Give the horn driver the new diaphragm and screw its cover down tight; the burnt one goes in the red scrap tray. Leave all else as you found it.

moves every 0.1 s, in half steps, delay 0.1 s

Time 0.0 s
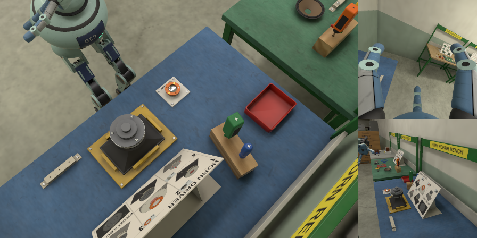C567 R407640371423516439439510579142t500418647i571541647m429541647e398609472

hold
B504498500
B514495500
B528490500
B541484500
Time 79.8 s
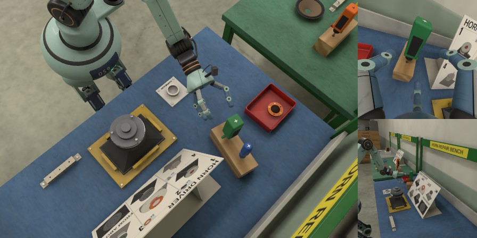C567 R532729354549534420413513453100t500442646i550529646m450529646e462630415

R525496449
R530498438
R528500441
R528500448
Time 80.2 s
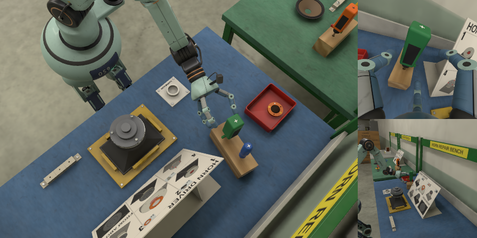C567 R537729343548534419413513453100t500442646i550529646m450529646e464634409

R526500457
R526500472
R527500487
R525500503
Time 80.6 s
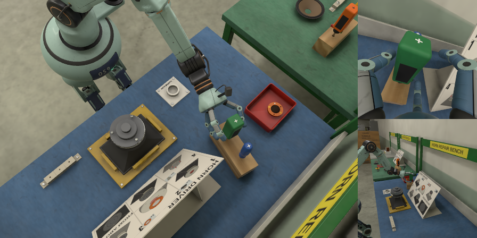C567 R543729335548534419413513453100t500442646i550529646m450529646e466637407

R522500511
R513500509
Rm499496500
hold
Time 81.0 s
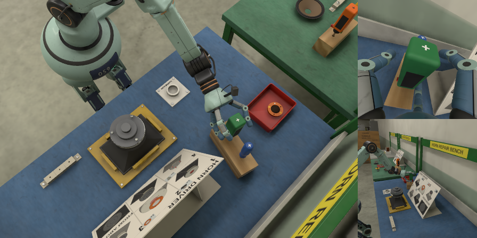C567 R547729337548534419413513453100t500442646i550529646m450530646e467638407

hold
R496500502499498502500t500507500i494497500m505496500
R494498505498498506500t500512500i489494500m511493500
R490498507497498508500i489494500m511494500
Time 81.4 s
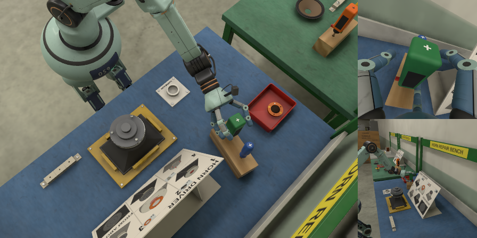C567 R546729337549534420413512452094t500445646i548527646m452528646e467637408

R490498507494496508500t500507500i490494500m511494500
R492498507494496508500t500504500i496498500m505498500
R492498507495498506500t500504500i496498500m504498500
R491496509495498506500t500504500
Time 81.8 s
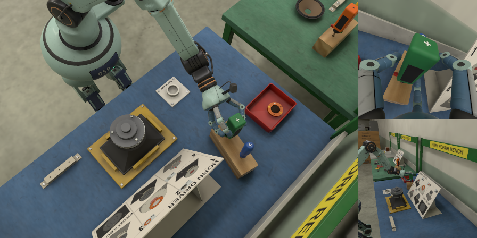C567 R544729339549534420414504450072t500455646i538522646m463522646e466636408

R492496507497496508500t500505500i493496499m507496499
R495500504t500502500i499499500m501499500
R497502500499500502500t500507499i491495498m509495498
Rt500500501i502501501m498501501
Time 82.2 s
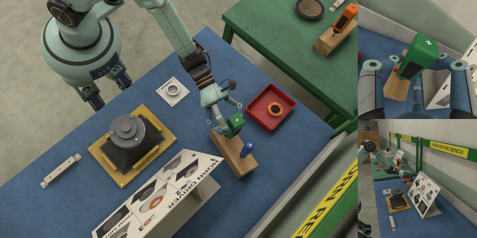C567 R543728340549534420415500448063t500459646i534519646m467519646e465635409

R500500500i496498501m504498501
Rt500502500i497498500m502498500
Rt500513497i485491496m515491496
Rt500522493i476486489m524486489
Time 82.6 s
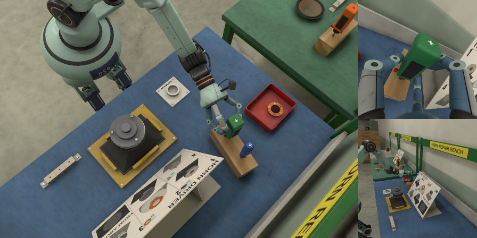C567 R543728340549534420414500448056t500461647i530517646m470517646e465635409

Rt500524492i475485488m525485488
Rt500525491i478485489m521485489
Rt500526491i484484491m514486492
Ri486484492m514485493
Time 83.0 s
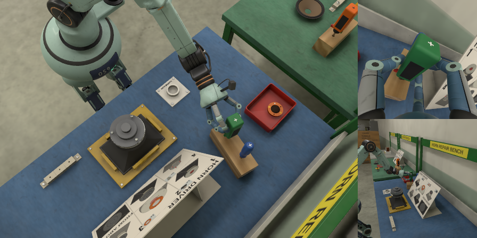C567 R543728340549534420414500448041t500463646i519516643m480515643e465635409

Rt500524492i487483492m513485493
R500496500
R500480500i487482492m513483492
R500458500
R499434502i489481492m513483492
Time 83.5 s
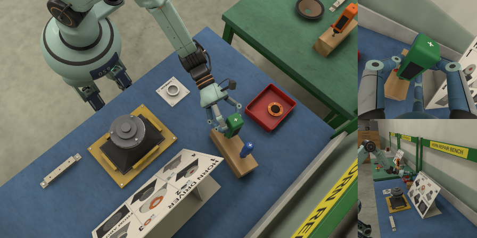C567 R543726340549534420414500448042t500463646i519515644m480514644e463633410

R499420502
R496412499t500525491m512484492
R490410500501502498500
R477408501500506500500t500526491i490481492m511484493
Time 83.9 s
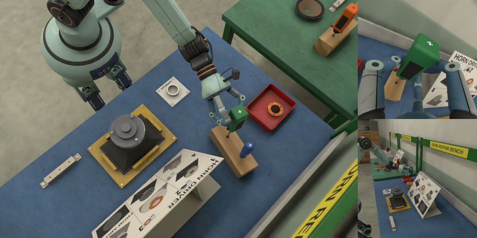C567 R542708340548534419414500448042t500462646i520514644m480514644e453624415

R464408501500510500500
R448420500500514500500m510483493
R432430498498520499500
R418448497498524499500i491481493m509483493
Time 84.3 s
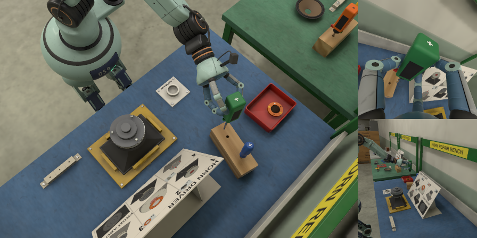C567 R533690340541534416410500456042t500462647i520514644m480514644e440616421

R411462497500526500500
R408474495500530500500i492480493m509483493
R409482493500534500500
R414488492500536500500i493480493m508483494
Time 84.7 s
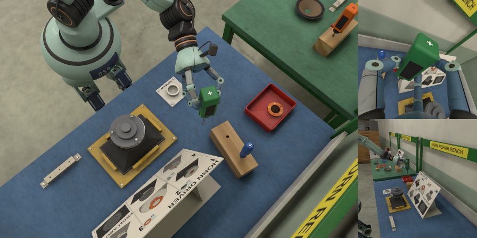C567 R513682338524534409403500475042t500462647i520514644m480513644e430612425

R418492490500538500500
R425496487499538502500
R428498487499536502500t500527490i493481493m507483494
R432500488499536502500
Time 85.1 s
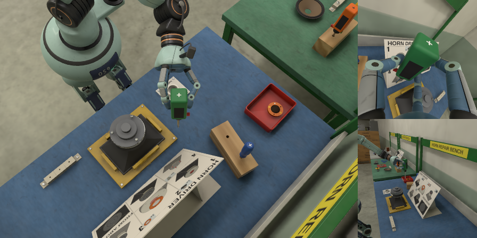C567 R495681336499534406400500501042t500462647i521513645m480513644e428612425

R432500488500536500500m506482493
R433502486500538500500
R433502486499538502500
R435504487499536502500
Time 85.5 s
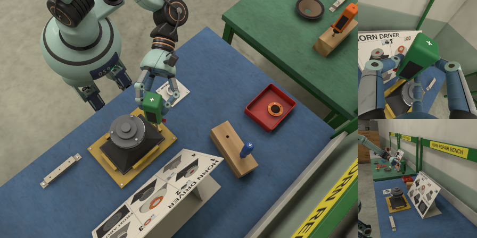C567 R479681333474534410404500528042t500461647i520513644m479512644e430613424

R438506487498534499500
R455516490498524499500
R476526495499514502500
R490520497
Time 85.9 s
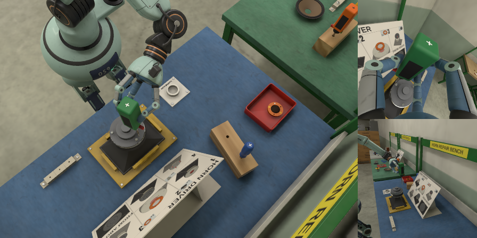C567 R467684331456534417412500547042t500461647i520513644m479512644e433614421

hold
R499498502
hold
hold
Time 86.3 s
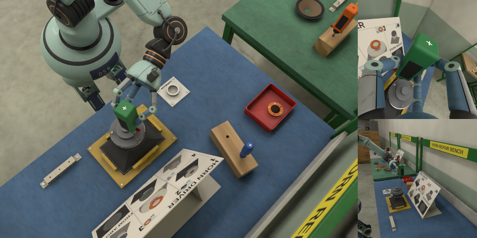C567 R466685331454533418412499548042t500461647i520513644m479512644e434614420

hold
hold
R500508503i495482494m507483494
R499518504
R499516504
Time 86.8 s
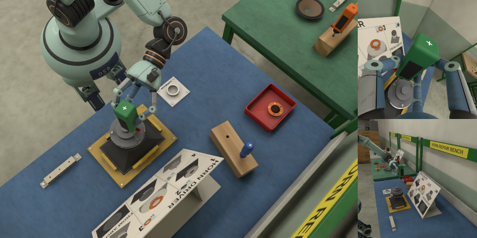C567 R466687331454533417412499548042t500461647i520513644m479512644e435615420

R499512502
R500512500
R500512500
R500512500
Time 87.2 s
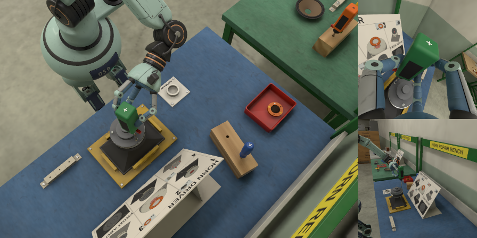C567 R466690331454533417412499548042t500461647i520513644m479512644e436615419

R500510500
R500510500
hold
R500508500t500529490m504483495
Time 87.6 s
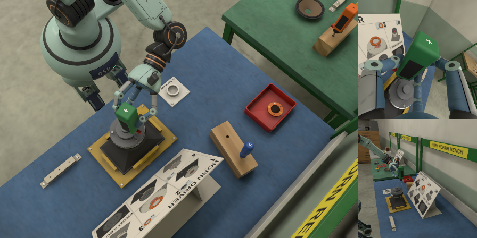C567 R466691331455533417412500548042t500460647i522512645m481512644e436615419

hold
Rt500527491i480489489m517489490
hold
hold
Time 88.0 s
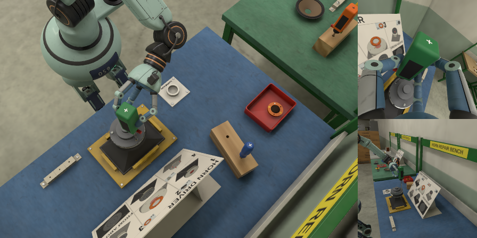C567 R466691331455533417412500548040t500462646i519514644m482514644e436615419

Ri484486490m516486490
hold
R498510499t500525492i486484491m515485490
R498512499
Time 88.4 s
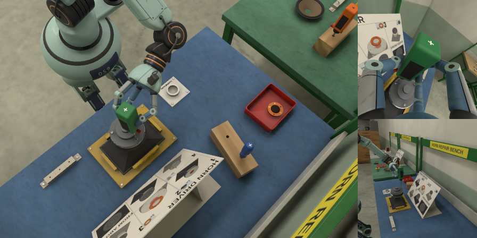C567 R466691331455533417412501548039t500462646i518514643m483514644e436616419

R498512499
R498512499
R498512499
hold
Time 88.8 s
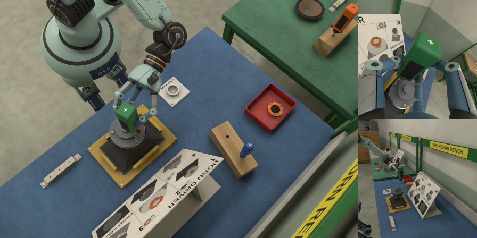C567 R466691331455533417412501548039t500462646i518514644m483514643e437616418

R498512499i486484491m513485491
R498514499
hold
Ri484487491m515487491
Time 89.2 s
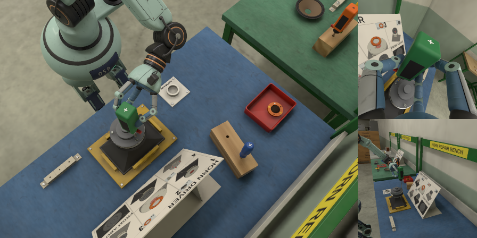C567 R466692332455532417412501548039t500462646i519514644m483514643e437616418

hold
hold
hold
hold
